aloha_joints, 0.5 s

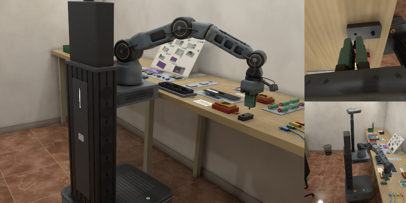R joints 73 60 54 0 67 -160, 241 -584 65, 0 0 -100, -100 5 0, 7. Torso joints 463. Base. Camera -894 -1142 422, 67 68 -29, 72 -69 4
[1.270, 1.043, 0.939, -0.003, 1.161, -2.793, 0.08, 0.463, 0.000, 0.000, 0.000]

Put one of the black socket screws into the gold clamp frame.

[1.227, 0.772, 1.416, -0.004, 0.951, -2.889, 0.00, 0.463, 0.000, 0.000, 0.000]
